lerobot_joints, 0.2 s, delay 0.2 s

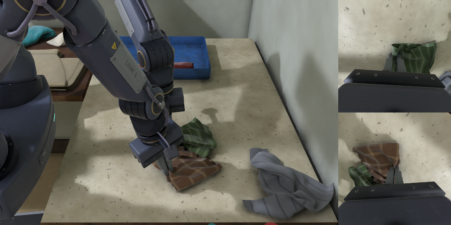R joints -8 43 -2 115 -53 16 -62, 459 -123 16, 23 12 -97, -86 -44 -26, 3. L joints -3 58 25 98 -61 44 -26, 473 11 16, 10 -9 -99, 99 -6 10, 11. Torso joints 489. Base. Camera 398 -712 611, 9 80 -59, 99 -11 0
{"right_j1.pos": -8.1, "right_j2.pos": 43.4, "right_j3.pos": -1.9, "right_j4.pos": 114.5, "right_j5.pos": -52.6, "right_j6.pos": 16.4, "right_j7.pos": -62.4, "right_grip.pos": 2, "left_j1.pos": -2.9, "left_j2.pos": 57.8, "left_j3.pos": 25.5, "left_j4.pos": 98.2, "left_j5.pos": -60.6, "left_j6.pos": 44.1, "left_j7.pos": -26.3, "left_grip.pos": 10, "t1.pos": 489.0, "forward.pos": 0.0, "left.pos": 0.0, "turn_left.pos": 0.0}

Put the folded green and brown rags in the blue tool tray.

{"right_j1.pos": -5.4, "right_j2.pos": 43.7, "right_j3.pos": 2.7, "right_j4.pos": 111.8, "right_j5.pos": -48.9, "right_j6.pos": 23.7, "right_j7.pos": -66.4, "right_grip.pos": 13, "left_j1.pos": -2.8, "left_j2.pos": 58.0, "left_j3.pos": 25.4, "left_j4.pos": 98.2, "left_j5.pos": -60.6, "left_j6.pos": 44.0, "left_j7.pos": -26.4, "left_grip.pos": 7, "t1.pos": 488.8, "forward.pos": 0.0, "left.pos": 0.0, "turn_left.pos": 0.0}
